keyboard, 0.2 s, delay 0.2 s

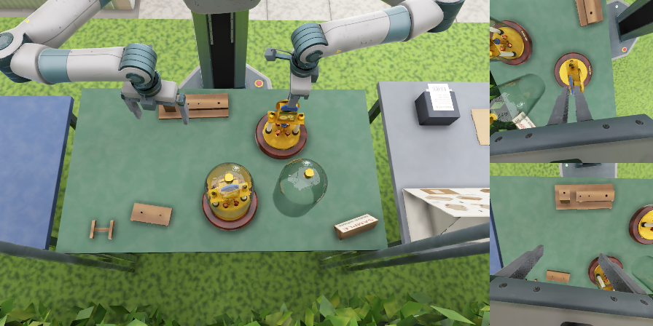R -213 921 470, 1 100 1, 99 -1 -12, 128. L 168 915 526, 0 100 0, 5 0 100, 14. Base. Camera 1189, 3 94 34, 100 -3 0

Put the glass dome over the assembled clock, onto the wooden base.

L> a4 r12 s34 z31
